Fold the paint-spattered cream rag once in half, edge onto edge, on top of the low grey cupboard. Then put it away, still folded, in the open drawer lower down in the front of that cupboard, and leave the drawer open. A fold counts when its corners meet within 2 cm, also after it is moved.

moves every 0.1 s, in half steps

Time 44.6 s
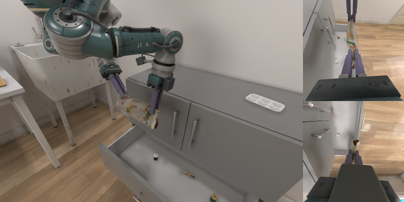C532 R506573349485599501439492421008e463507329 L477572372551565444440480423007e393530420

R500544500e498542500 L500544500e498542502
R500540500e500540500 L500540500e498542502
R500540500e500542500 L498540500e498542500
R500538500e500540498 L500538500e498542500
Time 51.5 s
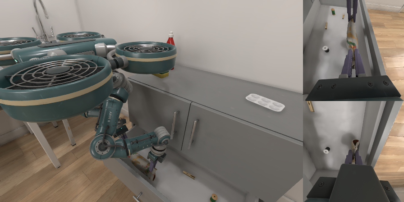C532 R506661349485599501439492421008e463595329 L477659372551565444440480423007e393619420

R500540500e500542500 L500542500e500542500
R500540500e500542500 L500540500e500542500
R500538500e500540500 L500538500e500542500
R500532502e500538498 L500530500e498542500
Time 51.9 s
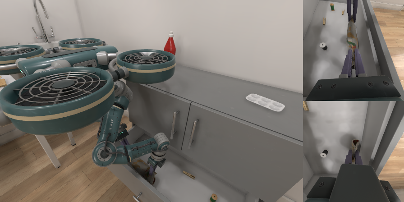C532 R506669349485599501439492421008e463604329 L477668372551565444440480423007e393628420

R500520500e500528498 L500520498e498532500
hold
hold
hold
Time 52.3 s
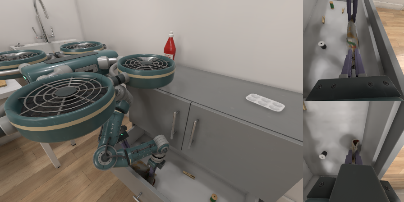C532 R506671349485599501439492421008e463608328 L477670372551565444440480423007e393632419

hold
hold
Le502504512
Le509510532
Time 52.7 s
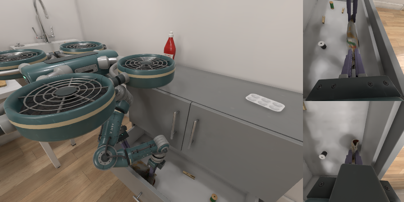C532 R506672349485599501439492421008e463608328 L477670372551565444440480423007e393632420

Le514512547
Le518512551
Le522508553
R502504502 L500504502e522504547
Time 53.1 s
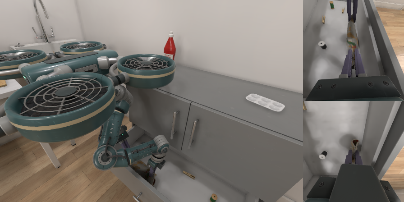C532 R506672349485599501439492421008e463608328 L477670372551565444440480422007e397634430

R504518508502498498500 L502516506506502504500e523500527
R505530514504498494500 L503526512512502508500e524498507
R509538520506500494500 L507530518516504509500
R513540525508500494500 L511534522518504509500
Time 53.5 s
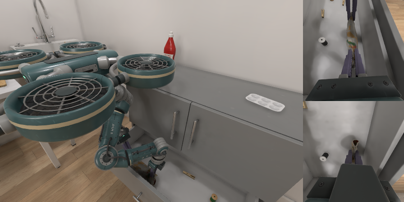C532 R508678352488599504439496421008e463610330 L478676375547572449440484422007e401634433

R519540531510500492500 L517534529520502507500
R523540535510500490500 L519534533520502505500
R524540537510500490500 L522534537518502503500
R526538537510500490500 L525532535516502503500
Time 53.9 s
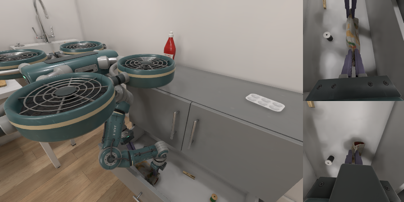C532 R512687359494599511439505421008e465615334 L483683382544580458439492421007e407633433

R529536535510500490500 L525530533516502501500
R529536531510500492500 L523526531514500501500e526494507
R523532525508500494500 L519520527510500500500e523494513
R515526519 L515516519506500500500e518494511
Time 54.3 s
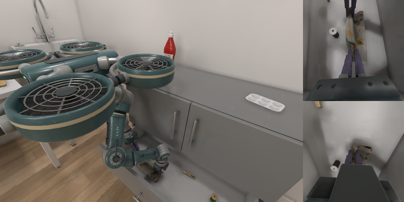C532 R517694365498599517439512422008e467620338 L487688388543583465439498421007e412631435

R508514510502500496500 L508510510e510496506
L502502502502500498500e502500502
hold
hold
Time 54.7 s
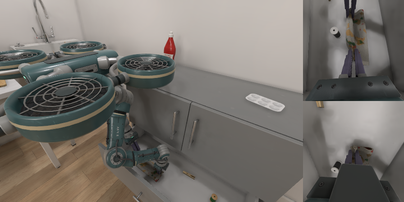C532 R518695366499599517439513422008e468621339 L488689388543583466439500421007e414631435

hold
R502500500500500500540 L500502502500500500540
R500500500500500500540 L500502502500500500540
R500500500500500500540 L500500500502500500540
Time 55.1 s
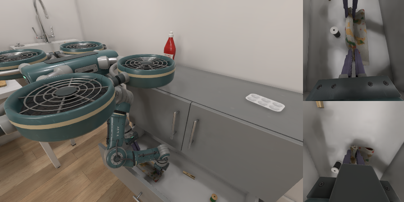C532 R518695366499599517439513422020e468621339 L488689389543583466439499421007e414631435

R500500500502500500539 L500500500502500500540
L500500500500500500540
R500500500500500500500 L500500500500500500540
L500500500500500500535
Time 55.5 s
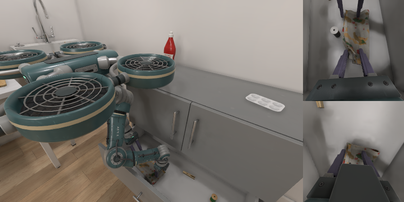C532 R518695366499598517439513422055e468621339 L488689389543584466439500421039e414631435

hold
hold
hold
hold
hold
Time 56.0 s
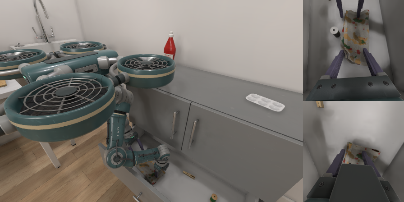C532 R518695366499598517439513422055e468621339 L488689388543584466439500421060e414631435

R500488500 L502492504500500500508
R500476500 L502486508500500500516
R496468498 L502482510e492502498
R492470498 L500482510500500500517e488504494
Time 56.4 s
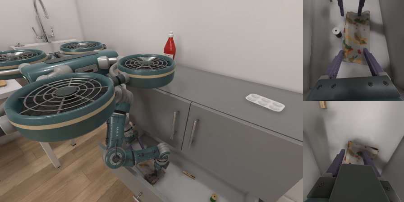C532 R518691366499598517439513422055e467619338 L488686390543584466439500421067e413631436

R484472499504498506500 L496482508e488504494
R476472499507498512500 L494482508500500500503e488504496
R472470501509498516500 L494480506e488504494
R468470499509498516500 L494478506e488504494
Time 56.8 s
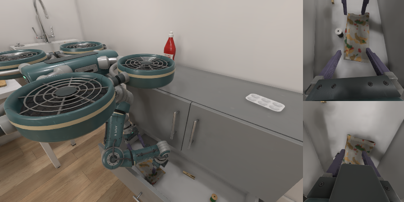C532 R513684366492597521439512421055e467617335 L487682391543583466439500421079e410632434

R470472499507498514500 L494480506e490502492
R472476499505498512500 L494484504e490502492
R484486499504500508500 L498490502
hold
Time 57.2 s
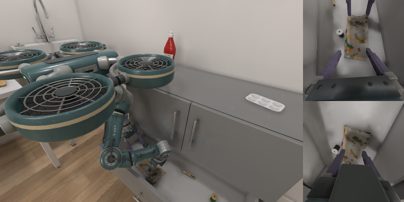C532 R508680366483595525439510421055e466615333 L486679392543584466439499421079e408632433

hold
hold
hold
R500502500 L498498500
Re502492502 L500492500e498490500
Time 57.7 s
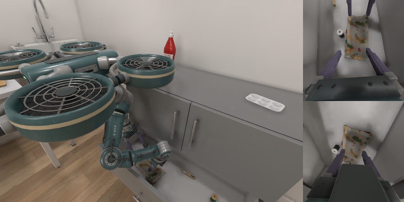C532 R508680366483595526439510421055e466615333 L486679392543584466439500421079e409632433

Re502486504 L500484500e500482498
R500502500e502482506 L500478500e500476500
Re502482508 L500474500e500472500
Re504478510 L500468500e500468500
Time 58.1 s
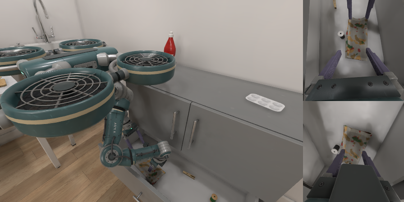C532 R508680366483595526439510421055e466611334 L486674392543584466439500421079e409628433

Re504474510 L500464500e500462500
Re505472512 L500460500e500460500
Re505472514 L500460500e500458500
Re507470514 L500456500e500458500
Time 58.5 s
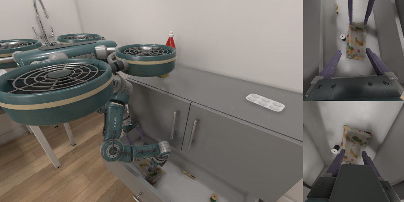C532 R508680366483595526439510421055e467606337 L486666392543584466439500421079e409620433

Re507470514 L500456500e500458500
Re509470514 L500458500e500458500
Re509472516 L500460500e500458500
Re509472516 L500462500e500458500
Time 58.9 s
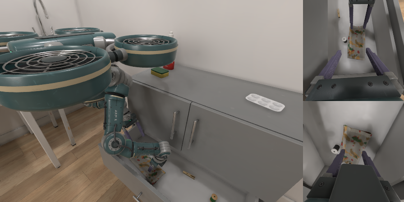C532 R508680366483595526439510421055e469600340 L486657392543584466439500421079e409611433

R500498500e509474514 L500466500e500464500
Re509478512 L500472500e500470500
Re508482510 L500474500e500476500
L500482500e500482500
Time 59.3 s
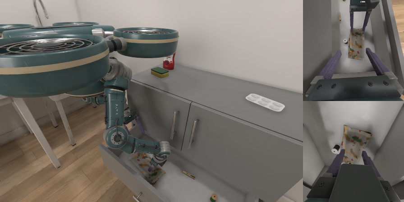C532 R508680366483595526439510421055e471595343 L486650392543584466439500421079e409604433

L500488500e500488500
L500494500
hold
hold
hold
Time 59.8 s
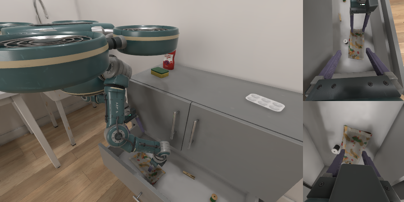C532 R508680366483595526439510421055e471594343 L486649392543584466439500421079e409602433

R487504521500500498497 L481506515e474506495
R474510545500500494492 L461514530e448510492
R459514566500500490500 L440522544e428512493
R453516572500500490488 L434522549e426508507
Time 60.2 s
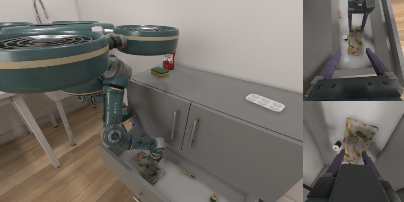C532 R504682373487596525440512421055e466595346 L479651398543583466439500421079e399604432

R451514574500502492500 L430516553e425506525
R451514572502502492491 L432510555e426500537
R453514568502500492500 L436506551e432496537
R458516558500500494500 L444504544502500500500e443492534
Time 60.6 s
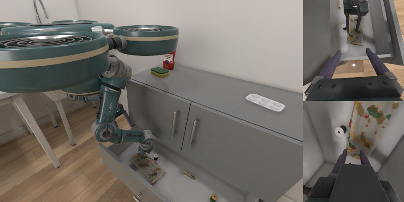C532 R493685388493596526440517422040e455597353 L465654409543583466439500421079e384604438

R474520549500500496500 L459502532
R486526537 L473502521
R499530528 L486502511
R503528522 L492500508
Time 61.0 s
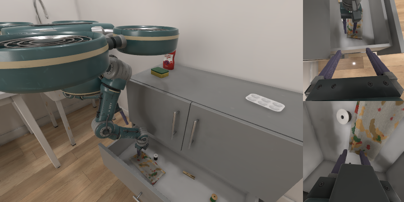C532 R489690397494596526440518422040e454599359 L458654414544584467439500421079e377603442

R503518512 L494500504
hold
hold
hold
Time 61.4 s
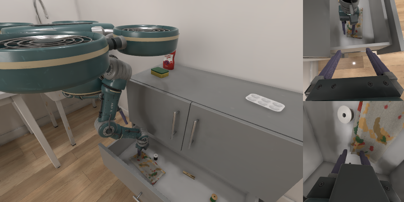C532 R490692399494596526440518422040e455600361 L457654415543584467439500421079e376603443

L502500500
hold
R500504500
R500506500
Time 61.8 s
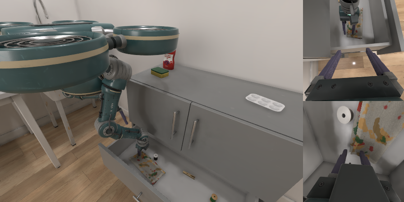C532 R490693399494596526440518422040e455600361 L457654415543584467439500421079e376603443

R500506500
R500506500
R500506500
R500506500
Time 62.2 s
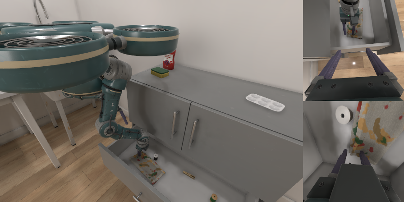C532 R490694399494596526440518422040e456601362 L457654415543584467439500421079e377603443

hold
R500504500
R500504500
R500506502
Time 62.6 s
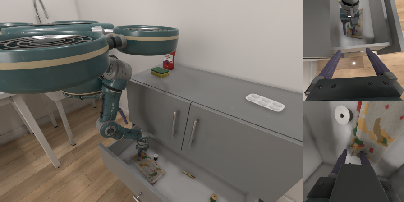C532 R490695399494596526440518422040e457601362 L458654415543584467439500421079e377603443

R500506500
hold
R500498500
hold
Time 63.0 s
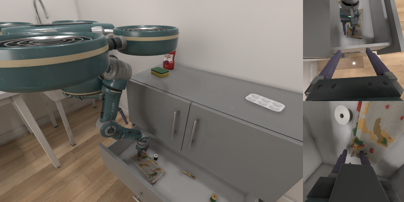C532 R490695399494596526440518422040e457601362 L457654415543584467439500421079e377603443

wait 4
R500502502
hold
R502500506
R504500508
R504502508
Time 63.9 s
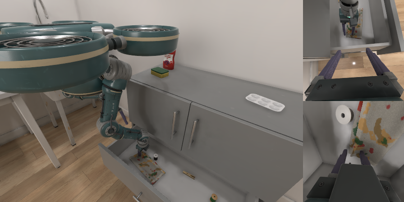C532 R490695399494596526440518422040e457601363 L457654414543584467439500421079e377603443

R504502508
hold
R502500506
hold
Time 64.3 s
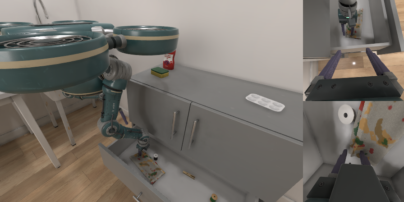C532 R491695400494596526440517422040e458602363 L458654414543584467439500421079e377603443

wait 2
R500502500500500500492
R498502498
R496502496500500500484
R492502494
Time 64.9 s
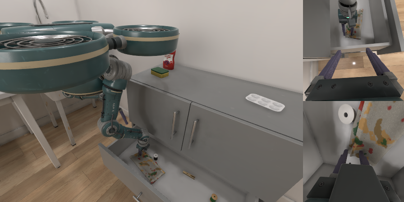C532 R490695400494596526440517422031e457601363 L458654415543584467439500421079e377603443

R492502492500500498485
R494502494
R496502494500500500492
R494502492
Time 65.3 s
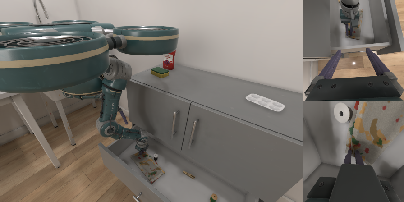C532 R489696399495596526440518422007e456601362 L457654415543584467439500421079e377603443

R494504490500500500495
R494502494
R496502496
hold
